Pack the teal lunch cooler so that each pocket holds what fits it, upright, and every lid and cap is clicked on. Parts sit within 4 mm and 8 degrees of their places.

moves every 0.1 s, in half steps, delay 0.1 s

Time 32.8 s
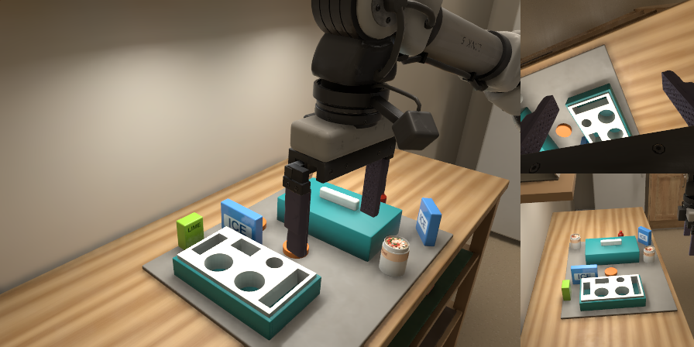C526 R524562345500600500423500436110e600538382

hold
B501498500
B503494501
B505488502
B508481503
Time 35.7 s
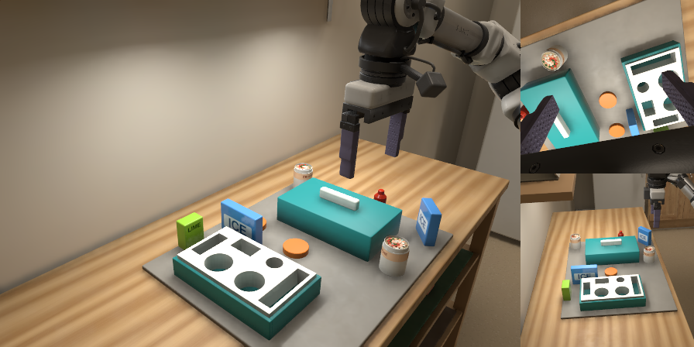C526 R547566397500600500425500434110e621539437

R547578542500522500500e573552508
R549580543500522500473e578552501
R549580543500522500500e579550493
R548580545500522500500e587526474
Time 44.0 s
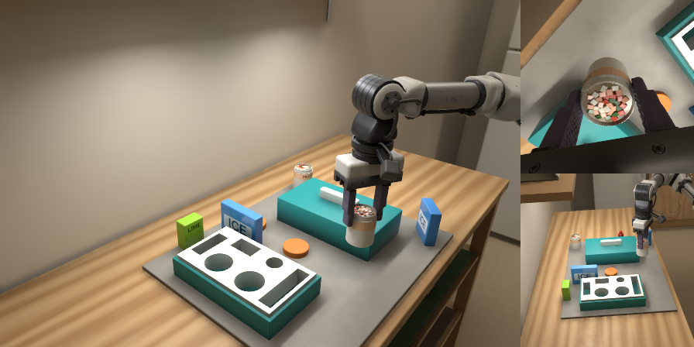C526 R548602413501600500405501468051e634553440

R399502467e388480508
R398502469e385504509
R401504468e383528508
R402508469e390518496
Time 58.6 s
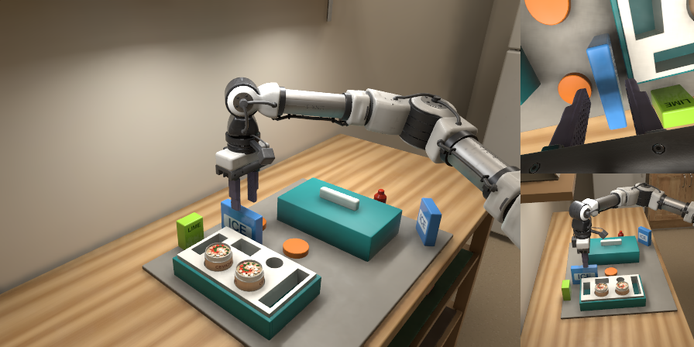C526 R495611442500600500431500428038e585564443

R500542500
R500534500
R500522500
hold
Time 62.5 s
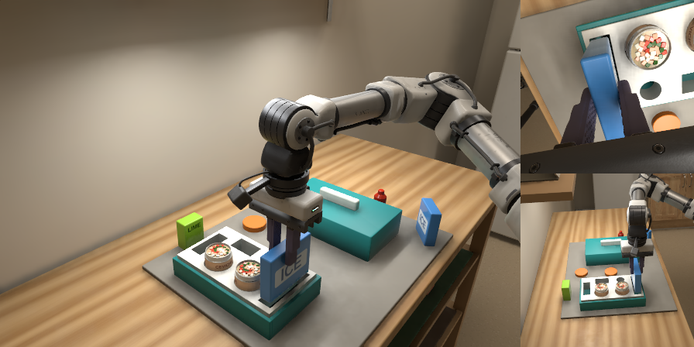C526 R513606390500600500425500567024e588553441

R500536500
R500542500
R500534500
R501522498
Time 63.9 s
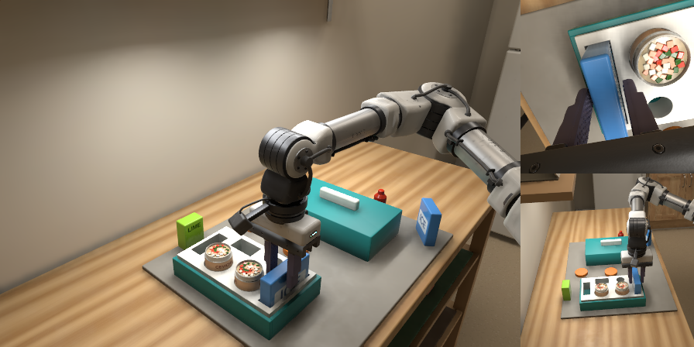C526 R513616390500600500425500567034e588558442

R503464503
R509456510
R524462530500498500500
R543474556500496500500
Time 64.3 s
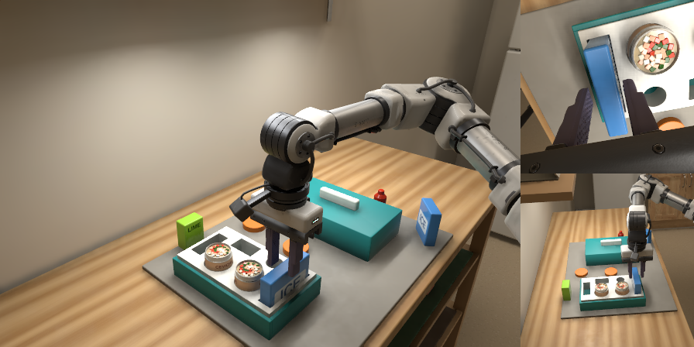C526 R514609391500600500425500567034e589555442

R559486571500496500503
R564496578
R564500578500496500505
R565502580
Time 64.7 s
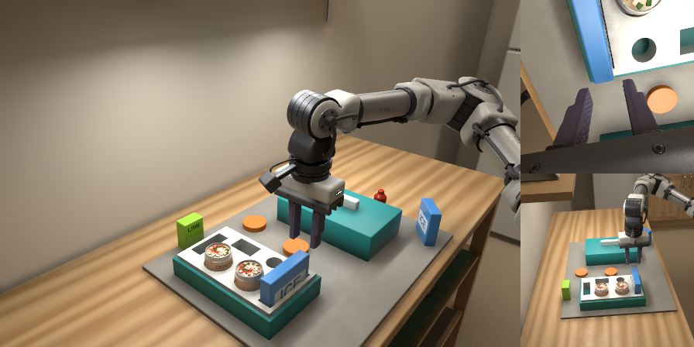C526 R525606405499600500424499565034e607556444

R565500580501496498505
R565500580501496498500
R565502580501496498503
R565502580500496500500
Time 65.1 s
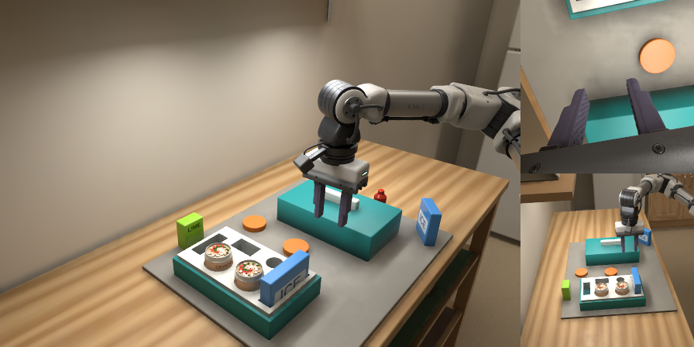C526 R539606423500600500422500562041e627561444

R565502580500496500500e576496474
R566504579500496500500e569488471
R566504579501496498500
R564504580
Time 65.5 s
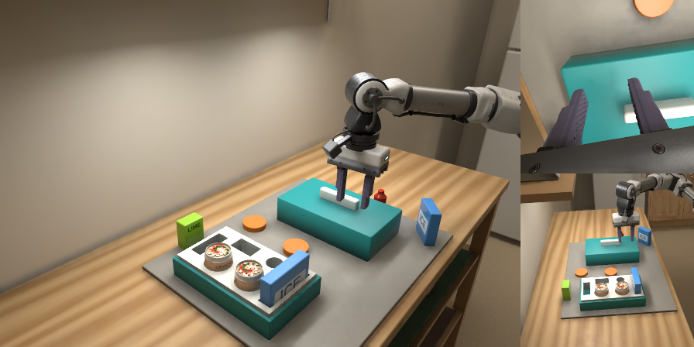C526 R554606441499600500420500560044e644562439

R564506580500496500500
R564506580500496500500
R562508574501496498500e534484476
R555510565e527476477
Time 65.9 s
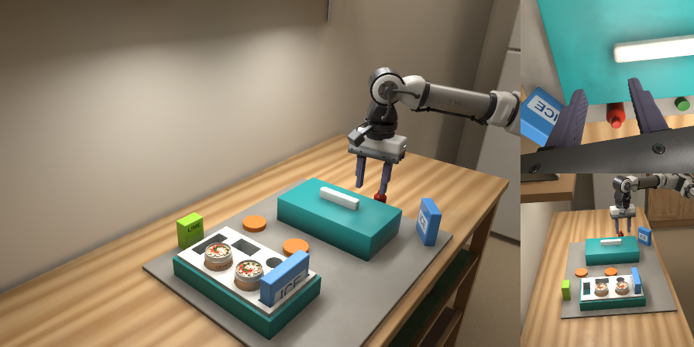C526 R567607459499600500418500558044e654566435

R541510551
R526512531
R513510514500498500500
hold
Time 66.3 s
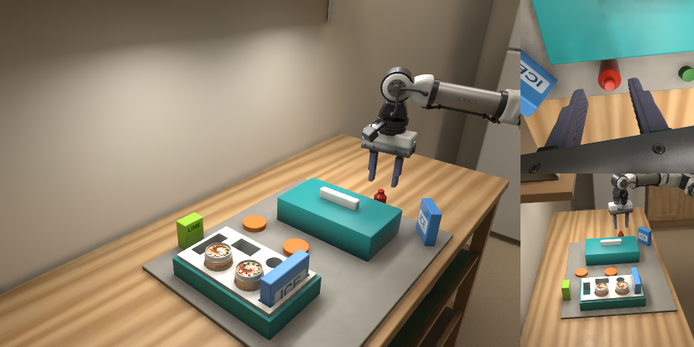C526 R577610470500600500418500557044e658564432

hold
hold
R497516501
R497534501
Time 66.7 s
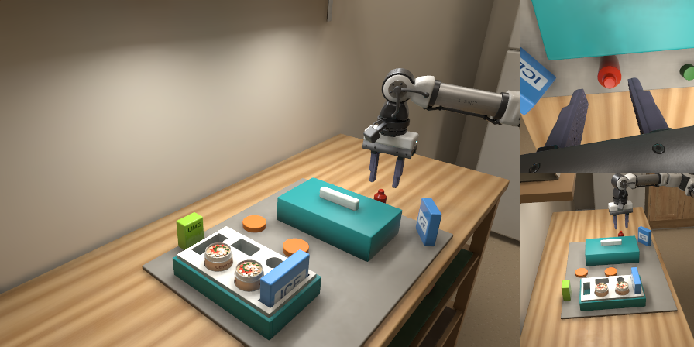C526 R577611470500600500417500556044e659564432

R497550501
R498556499
R498544499
R500528500
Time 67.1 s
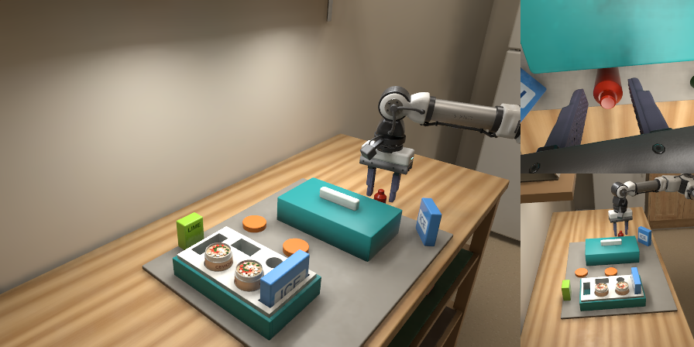C526 R577621470500600499417500556044e659569433

R500512500
hold
hold
R500500500502500501482
hold
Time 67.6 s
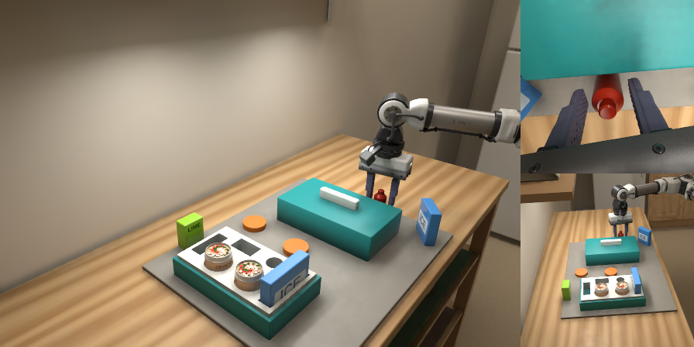C526 R577624471500600500417500556044e659571433

R500500500500500500500
hold
hold
hold
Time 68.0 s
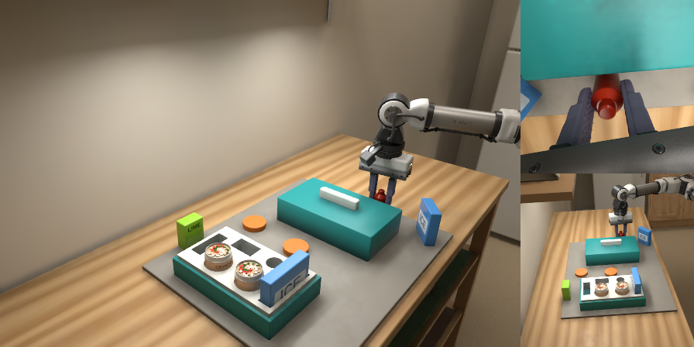C526 R577624471500600500417500556029e659571433

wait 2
R500484500
R500464500
R498436499
R495414496
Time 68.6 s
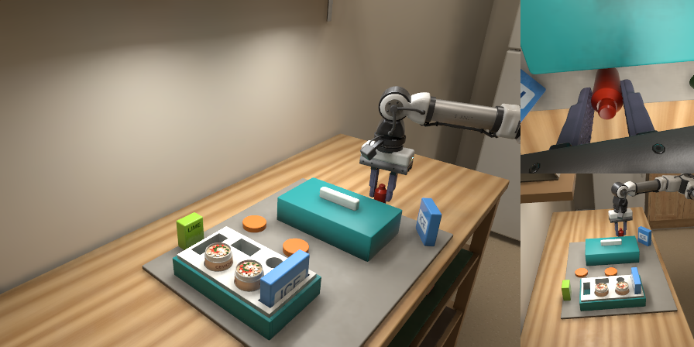C526 R577618470500600500417500556029e659569432

R486408487
R474416476
R455442459
R439472445
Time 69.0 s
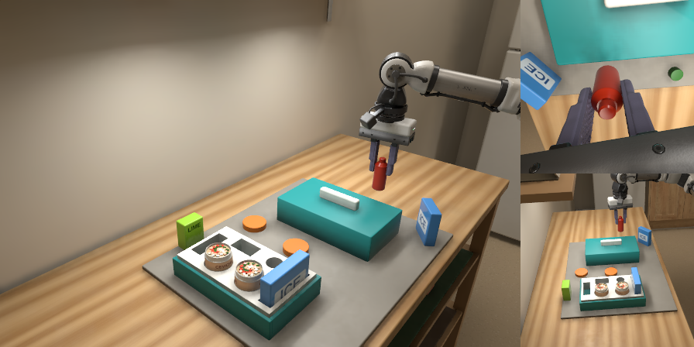C526 R572600466500600500417500556029e656560432

R429490437
R425496433
R423500430
R423500430
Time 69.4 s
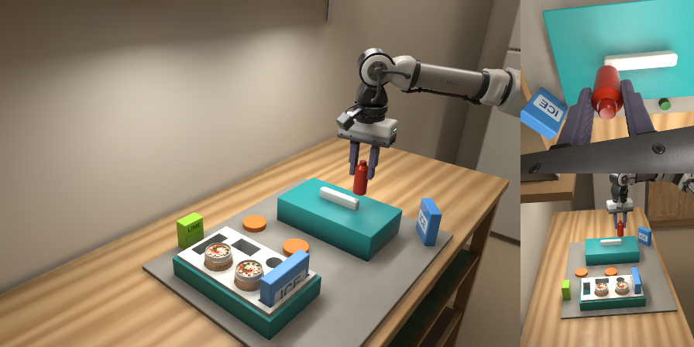C526 R557598452500600500417500556029e647555436

R423500430
R423500430
R423502430
R423504430
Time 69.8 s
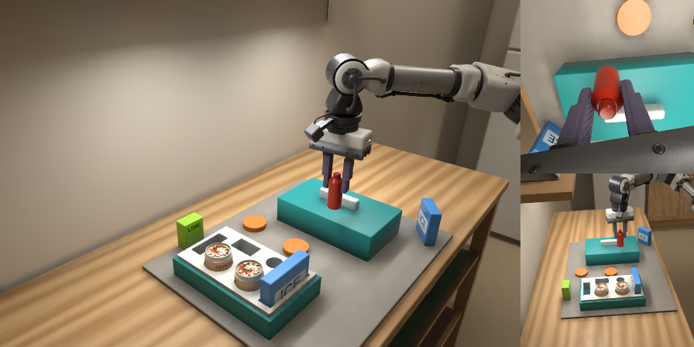C526 R540598436500600500417500556029e632551440

R423506430
R423508430e409510513
R423514432e408520512
R426522435e409514504
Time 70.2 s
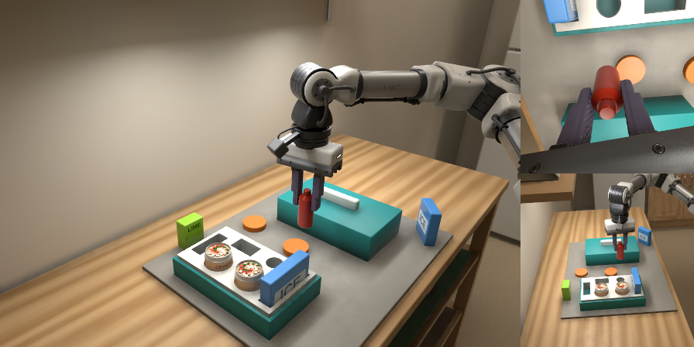C526 R523599421500600500417500556029e614550442

R438532443
R453536453
R472534473
R489526491
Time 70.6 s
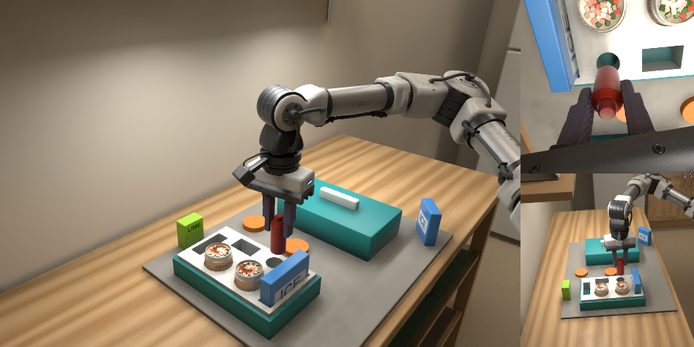C526 R511606409500600500417500556029e597552442

hold
R500504500
R500500500
hold
R500500500
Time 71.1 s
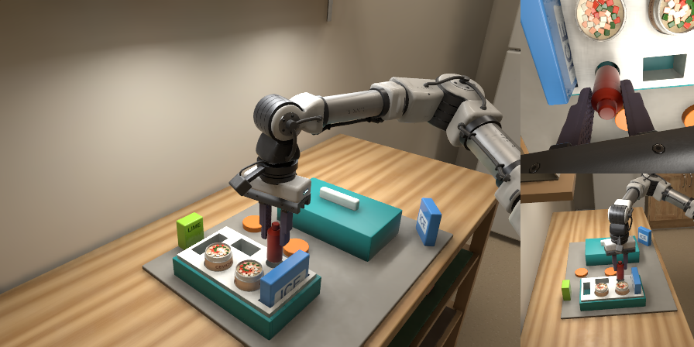C526 R510609409500600500417500556029e595554443

R500504500
R499510502
R499520502
R500530500
R501538498
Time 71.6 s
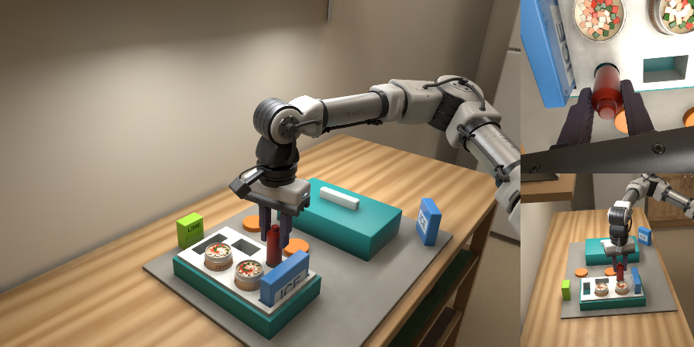C526 R510611409500600500417500556029e595555443

R501542498
R500534500
R500522500
R500510500
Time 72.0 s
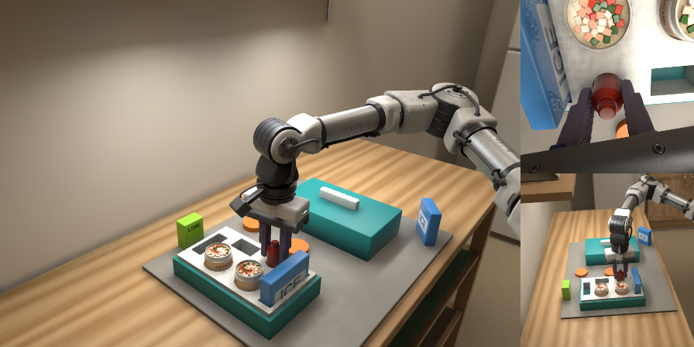C526 R510620409500600500417500556029e594559444

hold
hold
R500502500500500500510
hold
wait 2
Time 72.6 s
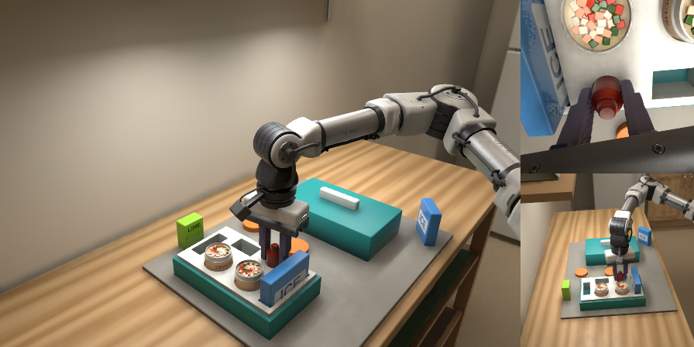C526 R510621409500600500417500556029e594559444

hold
hold
R500490500
R500476500
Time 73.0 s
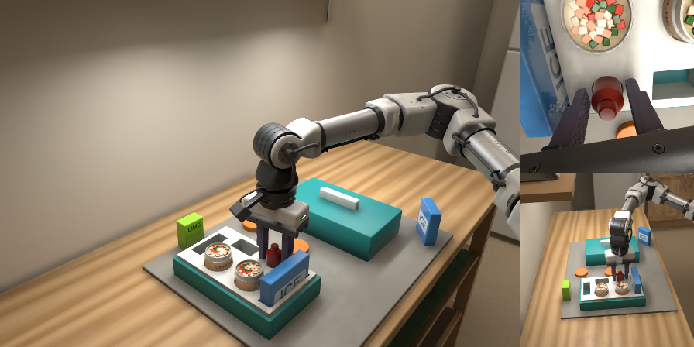C526 R510621409500600500417500556039e594559444

R504454502500498500500
R508430506
R525426513500496500500
R547442522500492500500
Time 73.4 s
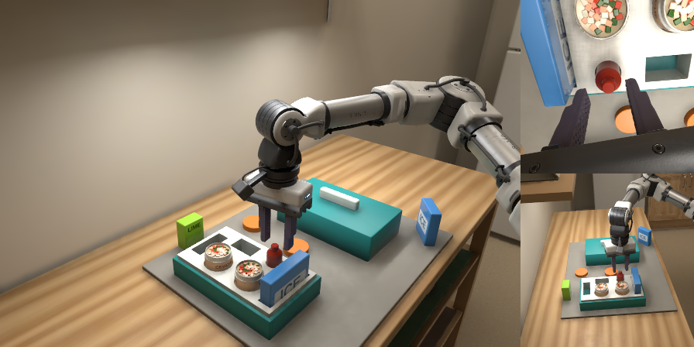C526 R512609410500600500416500555039e596555443

R570464530500488500500
R584484536500486500500
R592496540498486499500
R593500542498486499500
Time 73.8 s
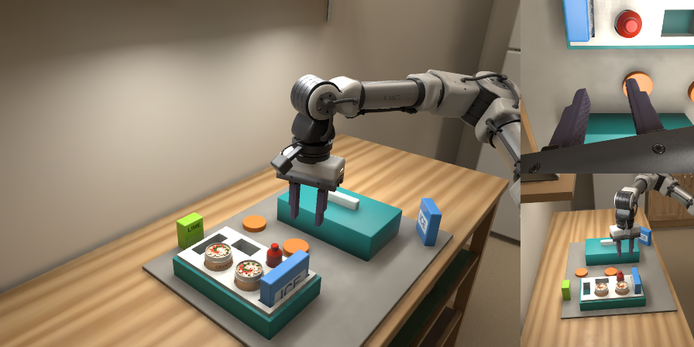C526 R528603417499600500412499547039e612553443

R593502542501484498500
R593502542501484498500
R594502540501484498500
R592502540500484500500
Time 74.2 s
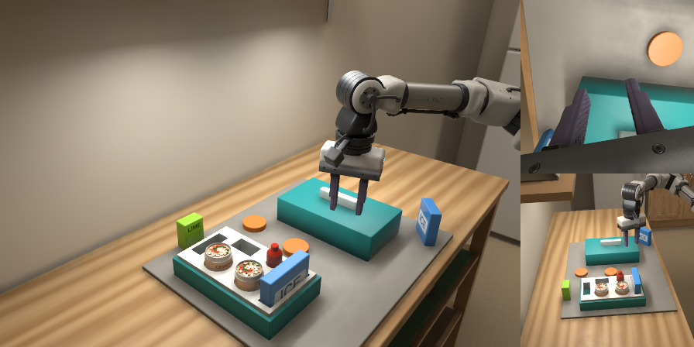C526 R548603426500600500407500536039e634558442

R591502541500486500500e595516461
R593504542499486497500e596494448
R594504540499484497500e591488441
R594504540500484500500e582504442
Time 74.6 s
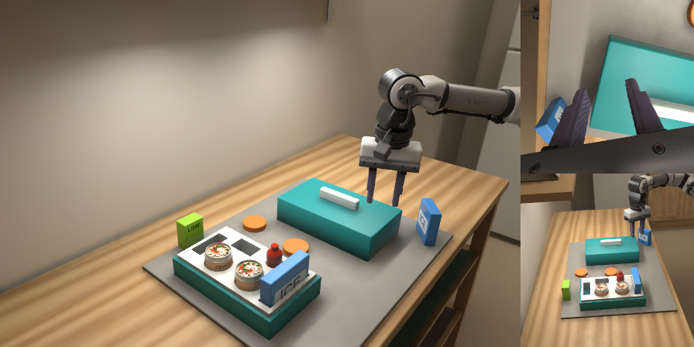C526 R568603435500600500403500525039e656562433

R591506541500486500500e575496437
R591510541501486498500e566498437
R586512539501486498500e555514448
R575514534500486500500e545520456
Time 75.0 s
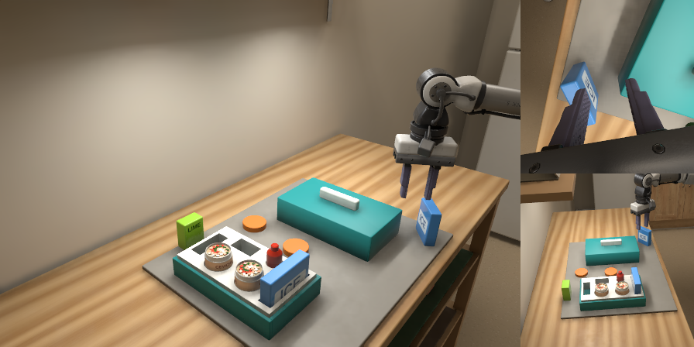C526 R588605444500600500401500514039e673561419

R554516526500490500500e531502463
R533516514e518490473
R517512507501498498500e506486485
hold
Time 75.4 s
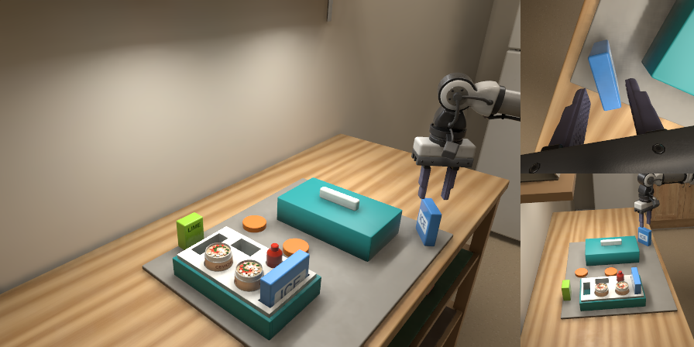C526 R599608449500600500400500508039e680563411

hold
hold
R498512499
R498526499
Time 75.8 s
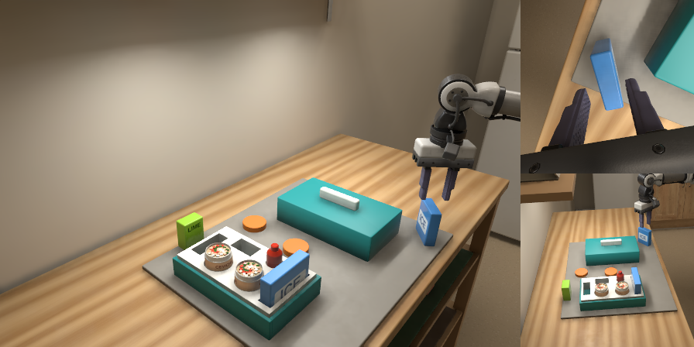C526 R599609450500600500400500508039e680562411

R500538500
R500544500
R500534500
R500522500
